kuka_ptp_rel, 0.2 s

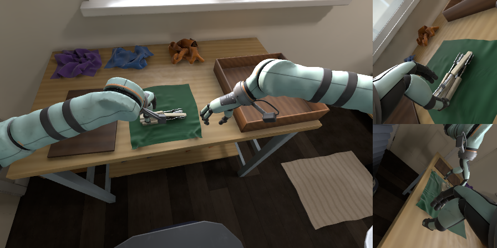R joints 67 78 -59 119 116 -54 -17, 460 -172 66, 1 3 -100, 20 98 4, 30, tips 12 18 105, 17 60 105, 4 61 105. L joints 72 37 -58 111 67 -102 96, 529 19 53, 1 0 -100, -96 27 -1, 48, tips 13 -10 104, 18 -69 105, 4 -71 105. Torso joints 152. Base. Camera 202 -17 488, 52 -14 -84, -18 -98 5

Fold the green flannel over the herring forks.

R: PTP_REL {A1 0.39, A2 -1.66, A3 -0.23, A4 -0.92, A5 0.79, A6 -1.15, A7 -1.15}
R: GRIP(30.1)
L: PTP_REL {A1 -1.68, A2 3.30, A3 1.26, A4 2.56, A5 0.33, A6 6.85, A7 -10.47}
L: GRIP(44.7)
L: SET_thumb({thumb_x 0.0, thumb_y 1.6, thumb_z 0.0})
L: SET_index({index_x 0.0, index_y -0.7, index_z 0.0})
L: SET_middle({middle_x 0.0, middle_y -0.1, middle_z 0.0})
